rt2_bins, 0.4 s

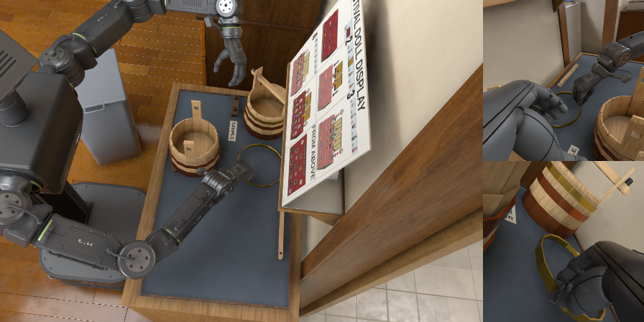R 598 86 42, 14 18 -97, 58 78 23, 0, tips 14 35 104, 18 47 106, 3 44 106, -10 42 102, -23 41 92. L 515 307 260, -37 -39 -84, -76 65 4, 57, tips 12 -5 104, 18 -74 105, 4 -74 105, -11 -74 102, -23 -74 92. Base. Camera 571 -463 1183, 2 46 -89, 99 8 6

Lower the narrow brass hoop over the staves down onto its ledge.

0 128 128 144 137 120 128 255 127 127 129 128 126 127 128 127 127 128 127 128 128 128 128 128 128 128 128 128 128 76 128 128 128 128 128 128 128 128 128 128 128 128 128 128 128 128 128 128
